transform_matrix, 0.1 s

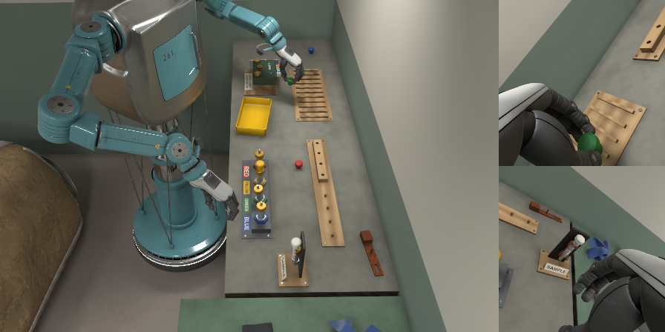R 509 -360 202, 0 0 -100, 100 0 0, 42, tips 15 18 124, 24 75 126, 7 76 125. L 355 395 131, 0 1 -100, -99 -17 0, 19, tips 15 -28 124, 24 -62 126, 7 -63 125. Base. Camera 967 -984 1139, -36 61 -71, 87 50 -1
right matrix: 0.004 1.000 -0.003 0.509 1.000 -0.004 0.000 -0.360 0.000 -0.003 -1.000 0.202; gripper: 0.042; thumb: 0.015 0.018 0.124; index: 0.024 0.075 0.126; middle: 0.007 0.076 0.125
left matrix: 0.168 -0.986 0.003 0.355 -0.986 -0.168 0.006 0.395 -0.005 -0.004 -1.000 0.131; gripper: 0.019; thumb: 0.015 -0.028 0.124; index: 0.024 -0.062 0.126; middle: 0.007 -0.063 0.125
base: 0.000 0.000 0.000

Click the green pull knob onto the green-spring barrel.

right matrix: 0.003 1.000 -0.003 0.509 1.000 -0.003 0.001 -0.360 0.001 -0.003 -1.000 0.202
left matrix: 0.038 -0.999 0.005 0.380 -0.999 -0.038 0.002 0.343 -0.002 -0.005 -1.000 0.140; gripper: 0.004; thumb: 0.020 -0.060 0.111; index: 0.021 -0.044 0.119; middle: 0.006 -0.049 0.119
